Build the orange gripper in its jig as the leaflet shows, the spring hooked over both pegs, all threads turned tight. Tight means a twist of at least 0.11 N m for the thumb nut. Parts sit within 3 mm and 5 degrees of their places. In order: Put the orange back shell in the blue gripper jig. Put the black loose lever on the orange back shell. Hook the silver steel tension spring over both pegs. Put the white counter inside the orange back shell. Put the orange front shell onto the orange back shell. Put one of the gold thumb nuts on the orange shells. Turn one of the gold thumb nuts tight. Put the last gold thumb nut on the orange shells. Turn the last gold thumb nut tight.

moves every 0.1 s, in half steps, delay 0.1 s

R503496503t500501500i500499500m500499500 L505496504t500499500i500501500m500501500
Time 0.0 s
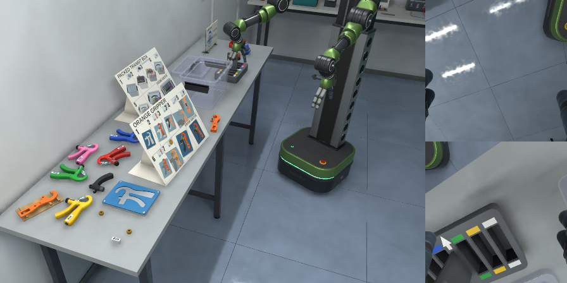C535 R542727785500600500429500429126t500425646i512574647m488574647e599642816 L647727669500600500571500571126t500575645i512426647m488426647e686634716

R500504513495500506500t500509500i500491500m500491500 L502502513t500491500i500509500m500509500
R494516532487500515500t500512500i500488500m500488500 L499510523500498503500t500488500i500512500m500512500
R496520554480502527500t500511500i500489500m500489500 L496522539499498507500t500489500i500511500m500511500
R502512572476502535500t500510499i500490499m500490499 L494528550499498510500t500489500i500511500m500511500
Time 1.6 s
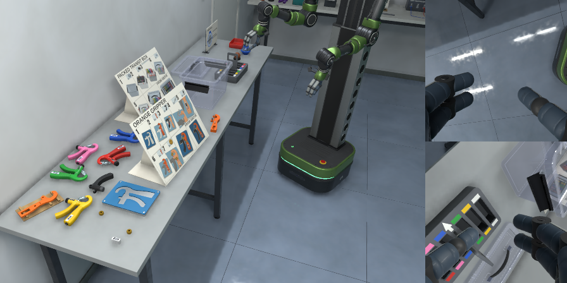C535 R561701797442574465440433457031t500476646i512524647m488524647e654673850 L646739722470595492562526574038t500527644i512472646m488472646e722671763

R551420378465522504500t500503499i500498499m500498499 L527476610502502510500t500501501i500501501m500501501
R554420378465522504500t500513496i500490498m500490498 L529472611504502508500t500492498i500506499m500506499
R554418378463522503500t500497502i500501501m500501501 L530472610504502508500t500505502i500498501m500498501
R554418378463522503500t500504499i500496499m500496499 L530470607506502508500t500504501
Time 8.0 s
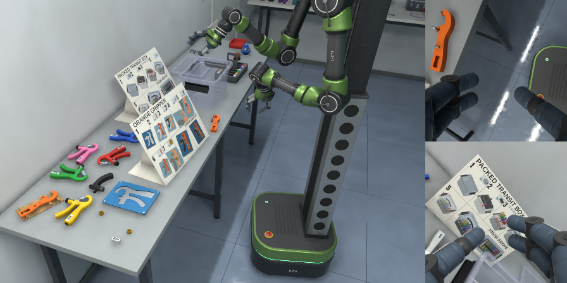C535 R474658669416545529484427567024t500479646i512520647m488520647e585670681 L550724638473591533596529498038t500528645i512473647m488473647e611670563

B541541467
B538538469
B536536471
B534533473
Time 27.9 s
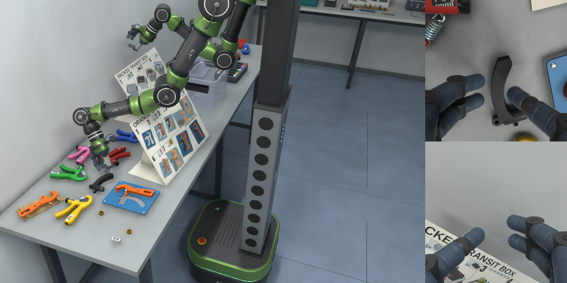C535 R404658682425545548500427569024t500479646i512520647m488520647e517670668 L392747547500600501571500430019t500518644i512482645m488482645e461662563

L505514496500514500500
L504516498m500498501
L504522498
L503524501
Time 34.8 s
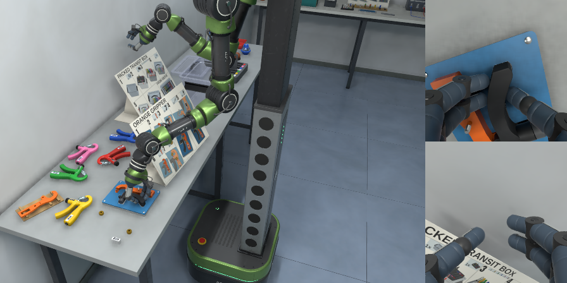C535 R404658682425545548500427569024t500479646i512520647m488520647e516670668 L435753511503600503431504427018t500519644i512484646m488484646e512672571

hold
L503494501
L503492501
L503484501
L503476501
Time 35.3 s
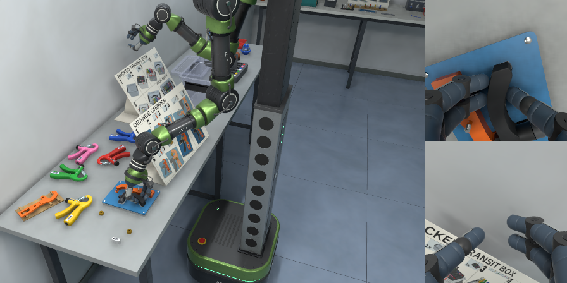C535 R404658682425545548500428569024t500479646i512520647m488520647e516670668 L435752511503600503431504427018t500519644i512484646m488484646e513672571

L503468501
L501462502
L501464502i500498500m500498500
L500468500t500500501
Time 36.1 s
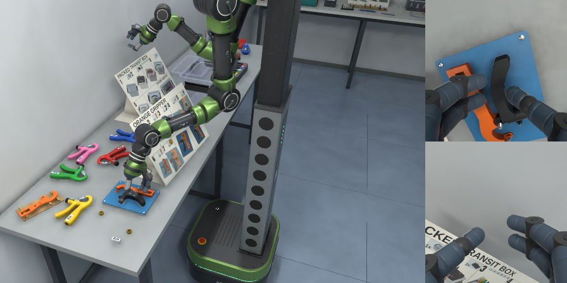C535 R404658682425545548500428569024t500479646i512520647m488520647e516670668 L435743511503600503431504427021t500519645i512481646m488481647e514672572

hold
L503514501
L503528501
L503538501
L502538499
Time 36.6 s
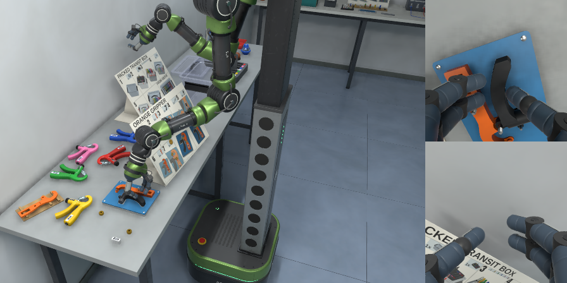C535 R404658682425545548500428569024t500479646i512520647m488520647e516670668 L435747511503600503431504427021t500519645i512481646m488481647e514672572

L502532499
L502524499
L503514501
hold
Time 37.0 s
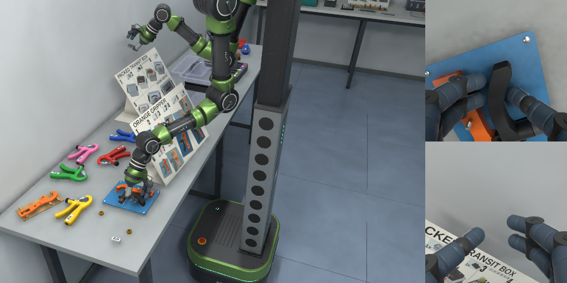C535 R404658682425545548500428569024t500479646i512520647m488520647e516670668 L434752511503600503431504427021t500520645i512481646m488481647e513672571

hold
hold
Lt500496500i500503500m500504500
Li500504500m500505500
Lt500498500
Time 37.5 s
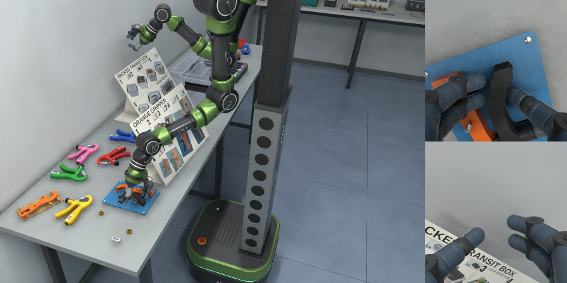C535 R404658682425545548500428569024t500479646i512520647m488520647e516670668 L435753511503600503431504427019t500519645i512482646m488483647e513672571

Lt500501500i500504500m500505500
Li500504500m500501500
Lt500501500i500504501
Li500504501m500499500
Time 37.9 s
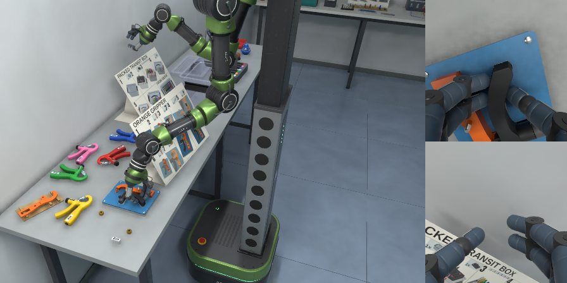C535 R404658682425545548500428569024t500479646i512520647m488520647e516670668 L435752511503600503431504427017t500520646i512486647m488485647e513672571

Lt500495499i500502499m500504499
Lt500489496i500506497m500509497
Lt500483493i500510494m500513495
Li500511495m500513495
Lt500485494i500512495
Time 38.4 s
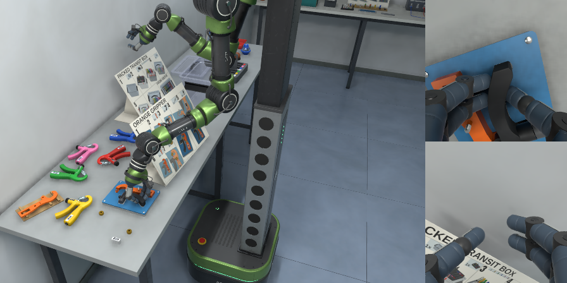C535 R404658682425545548500427569024t500479646i512520647m488520647e516670668 L435753511503600503431504427013t500517645i512487646m488487647e513672571

L502500499m500513495
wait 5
L502500499
hold
hold
L502500499
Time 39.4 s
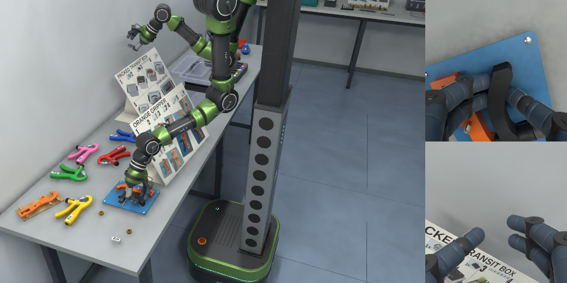C535 R404658682425545548500428569024t500479646i512520647m488520647e516670668 L434753511503600503431504427013t500517645i512487646m488487647e512672571

L501500497
hold
L504500498
L504500500
L505500502
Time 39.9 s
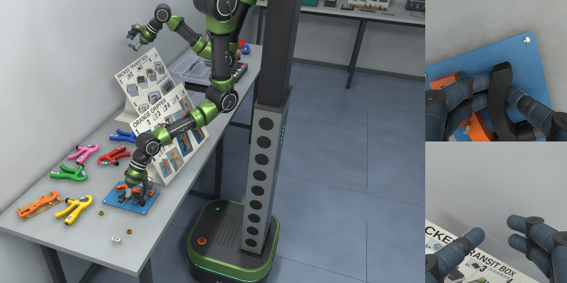C535 R404658682425545548500428569024t500479646i512520647m488520647e516670669 L434753511503600503431504427013t500517645i512487646m488487647e512672571

L503500503
hold
L501500502
L500500500
hold
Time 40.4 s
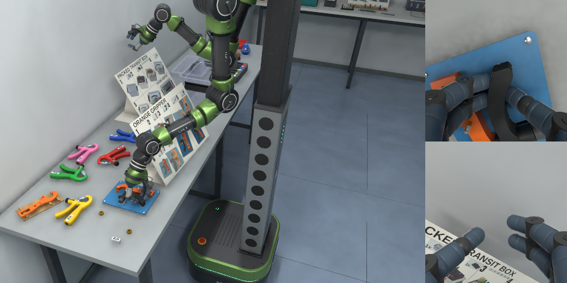C535 R404658682425545548500427569024t500479646i512520647m488520647e516670668 L434753511503600503431504427013t500517645i512487646m488487647e512672571

L501498497
hold
hold
hold
L503498501t500493498i500506498m500507498
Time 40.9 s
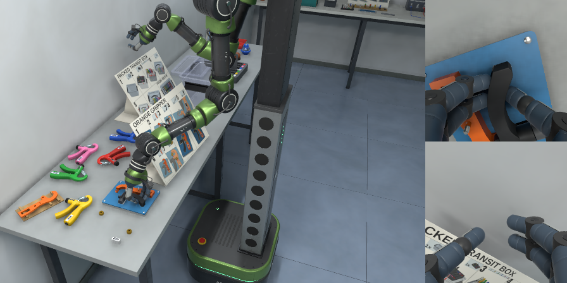C535 R404658682425545548500428569024t500479646i512520647m488520647e516670668 L434753511503600503431504427013t500517645i512487646m488487647e512672571

Lt500499500i500501500m500501500
Lt500501500i500498500m500499500
Lt500503500i500497500m500497500
hold
hold
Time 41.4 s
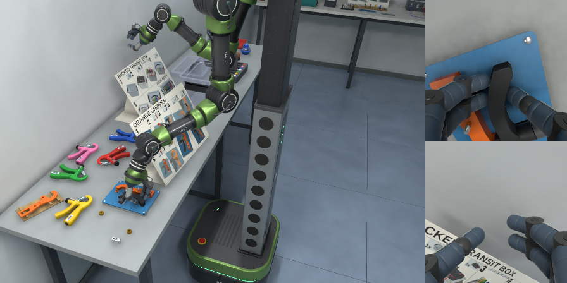C535 R404658682425545548500427569024t500479646i512520647m488520647e516670668 L434753511503600503431504427018t500520645i512484647m488484647e512672571

Lt500499500i500497500m500497500
Lt500499500
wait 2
L502494499
L502490499
L503484501
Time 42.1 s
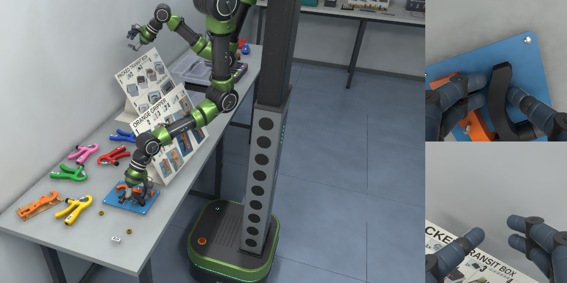C535 R404658682425545548500428569024t500479646i512520647m488520647e516670668 L434753511503600503431504427021t500519645i512482647m488481647e512672571

L504476500t500501500
L503468501
L503462501
L503464501
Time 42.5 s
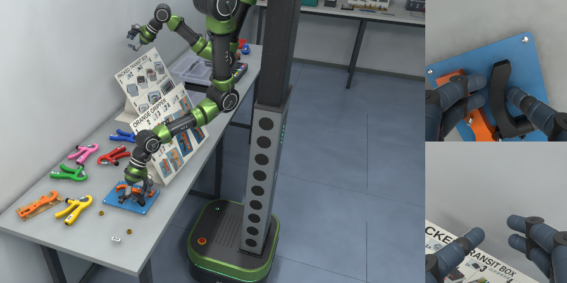C535 R404658682425545548500427569024t500479646i512520647m488520647e516670668 L434748511503600503431504427022t500520645i512482647m488481647e514672572

L503470501
L502478499
hold
hold
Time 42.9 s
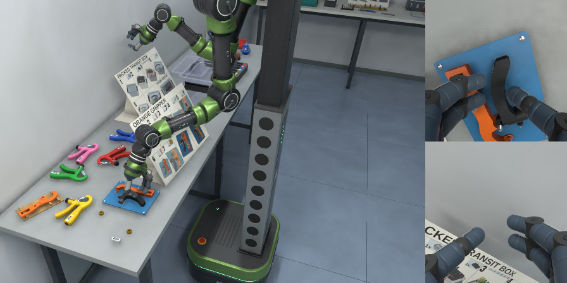C535 R404658682425545548500428569024t500479646i512520647m488520647e516670668 L435744511503600503431504427022t500520645i512482647m488481647e514672572

hold
Li500499500m500499500
Lt500508503i500492502m500492502
Lt500525506i500474505m500474505
Lt500542503i500461503m500459503
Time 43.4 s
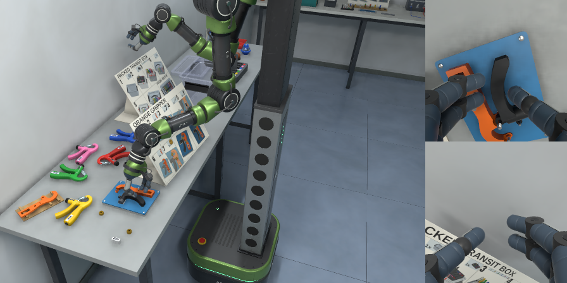C535 R404658682425545548500428569024t500479646i512520647m488520647e516670668 L435743511503600503431504427037t500528648i512474649m488473649e514672572

Lt500543499i500453498m500457499
Lt500533495i500466495m500466495
Lt500518495
hold
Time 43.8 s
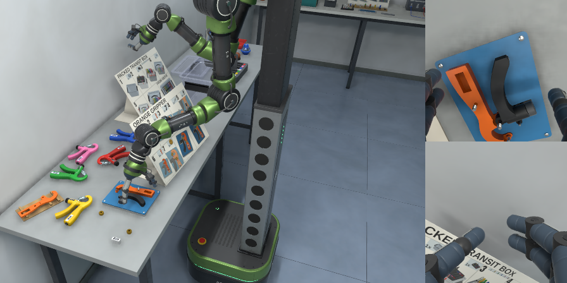C535 R404658682425545548500428569024t500479646i512520647m488520647e516670668 L435743511503600503431504427126t500572647i512429647m488429648e514672572

Lt500503499i500497499
L499498503t500496500i500504500m500503500
L490496513504496498500t500488500i500512500m500511500
L476492526507490495500
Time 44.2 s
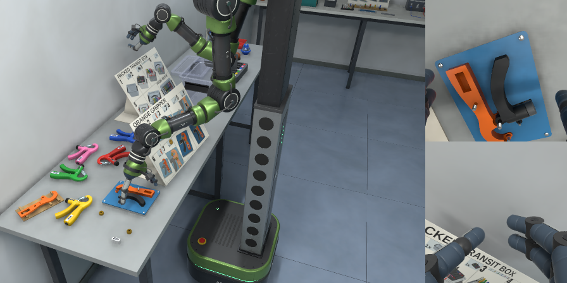C535 R404658682425545548500428569024t500479646i512520647m488520647e516670668 L434743512503600503432505427122t500570646i512432647m488431648e514672572

L458486544511480491500t500489499i500511499m500510499
L443482560514472487500t500489500i500511500m500509499
L430482574517464484500t500488500i500511500m500510499
L426484585518456481500t500488500i500512500m500511500
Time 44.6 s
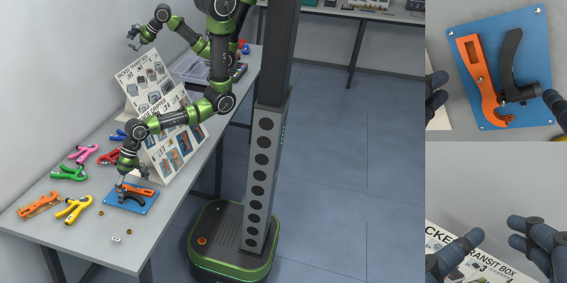C535 R404658682425545548500427569024t500479646i512520647m488520647e516670668 L425741521509599512444515418093t500555646i512446647m488444647e507673566

L425484592516450482500t500488498i500512498m500512500
L426486596514446483500t500488493i500512493m500512496
L431488600512444484500t500487488i500513488m500512492
L437490604511442484500t500488486i500512486m500513485
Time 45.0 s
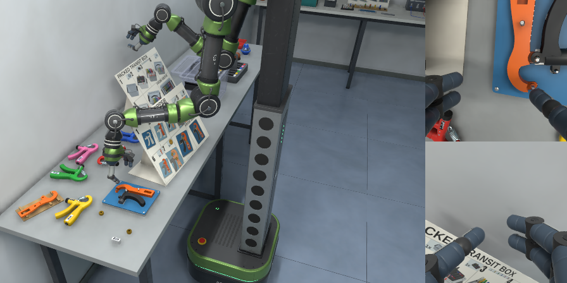C535 R404658682425545548500427569024t500479646i512520647m488520647e517670668 L411739538513596524474527407063t500540640i512462641m488459643e492672562

L445492609508442488500t500489490i500511490m500512488
L451494613507442490500t500489495i500510495m500511492
L462496617506440493500t500490498i500509498m500510497
L472498619507440495500t500489499i500511499m500509499
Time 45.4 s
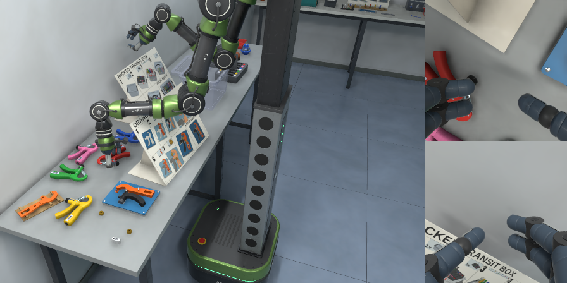C535 R404658682425545548500427569024t500479646i512520647m488520647e517670668 L402738558509594532510531406036t500527630i512474631m488473631e481670563

L484498623506440499500t500494499i500505499m500506499
L493498623507440501500t500495500i500505500m500506500
L502498624508440503500t500499500i500501500m500501500
L508496623508438503500t500497498i500502499m500502499
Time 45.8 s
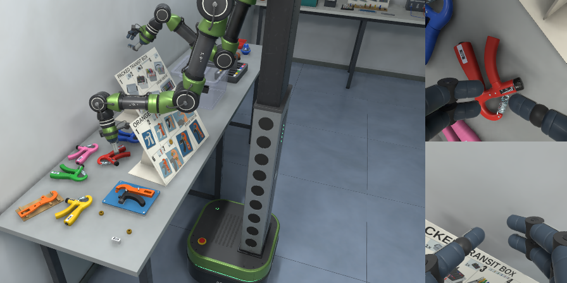C535 R404658682425545548500427569024t500479646i512520647m488520647e517670668 L399738580496593536544534417022t500520630i512481630m488480631e479669567

L517496624508436503500t500499500i500502500m500503500
L523494623507434501500t500497499i500502500m500503499
L532492623505432498500t500494497i500504498m500505498
L541492622502430495500t500500501i500500501m500501500
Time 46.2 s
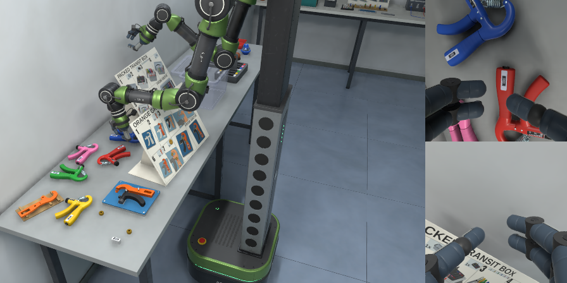C535 R404658682425545548500427569024t500479646i512520647m488520647e517670668 L402737602481592534572537441017t500517628i512483630m488482630e483670570

L552498617497428488500
L560504611495428483500
L565514607490432476500
L567524602487436471500t500501500
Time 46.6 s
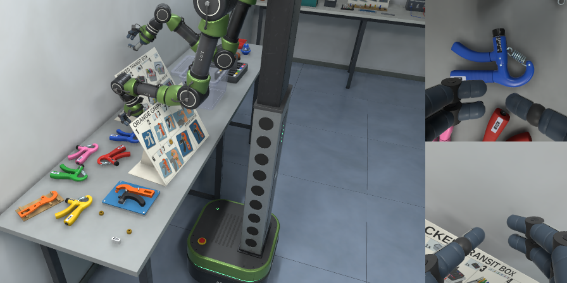C535 R404658682425545548500428569024t500479646i512520647m488520647e517670668 L411738621477595521593528476018t500518630i512483631m488483630e484670575

L569536597486442467500
L568544590485448465500
L565550578487456464500
L558552568489462465500
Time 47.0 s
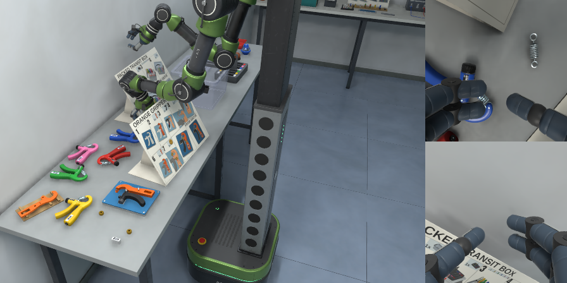C535 R404658682425545548500428569024t500479646i512520647m488520647e517670668 L423745637493600505600507506019t500518630i512483631m488483630e477667584

L549546551494472472500
L537536539497480479500
L522522521499488487500
hold
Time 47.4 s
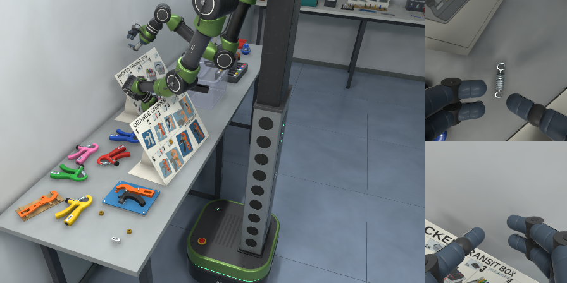C535 R404658682425545548500428569024t500479646i512520647m488520647e517670668 L430753645507600501598493520019t500518630i512483631m488483630e471663591

hold
hold
hold
L503504497
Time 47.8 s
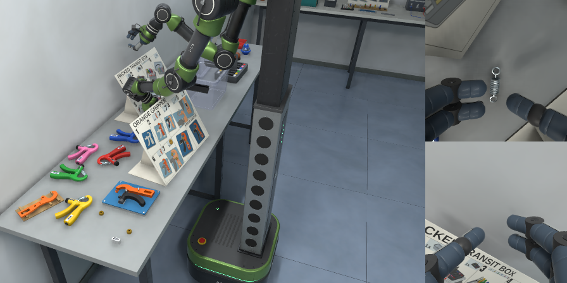C535 R404658682425545548500428569024t500479646i512520647m488520647e517670668 L431753645508600501598492521019t500518630i512483631m488483630e471662591

L502510495
L502514495
L503516497
L503524497
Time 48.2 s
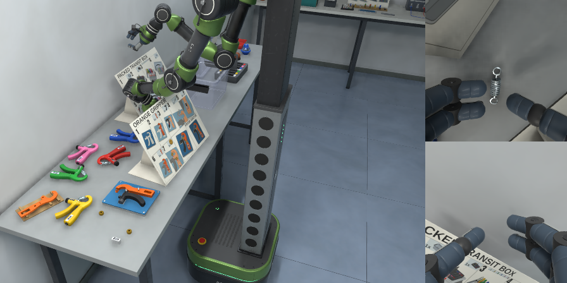C535 R404658682425545548500428569024t500479646i512520647m488520647e517670668 L431755645508600502597492521019t500518630i512483631m488483630e470662592

L503532497
L502530499
L502520499
hold
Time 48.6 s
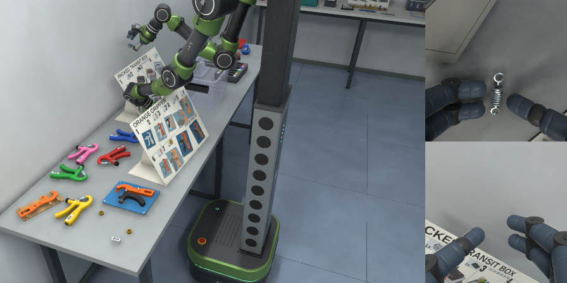C535 R404658682425545548500428569024t500479646i512520647m488520647e517670668 L431761644508600501598492521019t500518630i512483631m488483630e467660594

L502502499
hold
hold
hold
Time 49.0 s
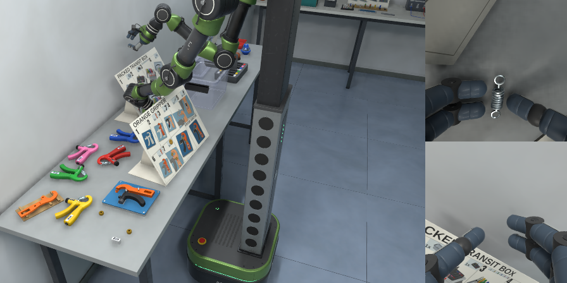C535 R404658682425545548500428569024t500479646i512520647m488520647e517670668 L431761644507600502598492521019t500518630i512483631m488483630e466660594

Lt500496500i500504500m500504500
Lt500495500i500505500m500505500
Lt500495500i500505500
Lt500495500i500505500m500505500
Lt500495500i500505500m500505500
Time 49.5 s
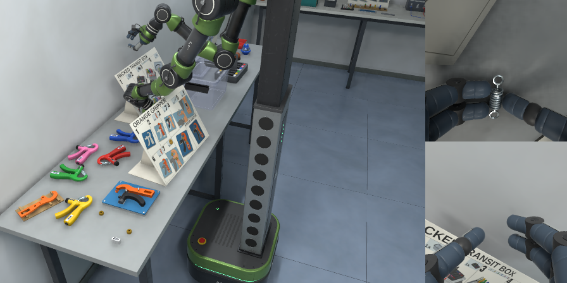C535 R404658682425545548500428569024t500479646i512520647m488520647e517670668 L431761644508600502598492521009t500514630i512487631m488487630e466660595

Lt500499500i500501500m500500501
Lt500497498i500502499m500501499
Lt500494495i500504497m500503497
Lt500492494i500505496m500505496
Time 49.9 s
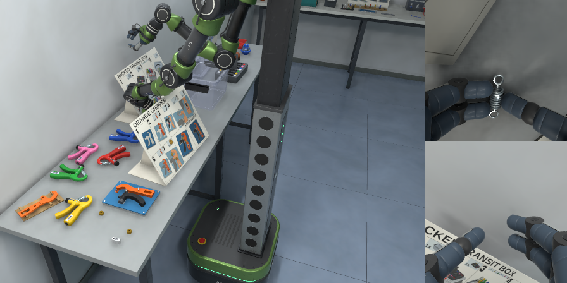C535 R404658682425545548500428569024t500479646i512520647m488520647e517670668 L431761644508600502598492521007t500513630i512488631m488488631e466660595

L502498499t500493495i500505497m500505497
L502496499i500505498m500506498
L502494499t500494497
L502494499
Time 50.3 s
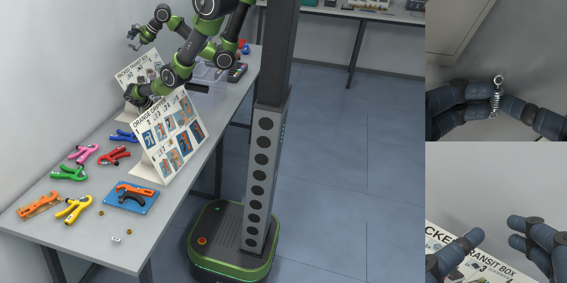C535 R404658682425545548500428569024t500479646i512520647m488520647e517670668 L431761645508600502598492521004t500511627i512489630m488489630e467660594

L502494499
L502490499
L502478499
L498460496
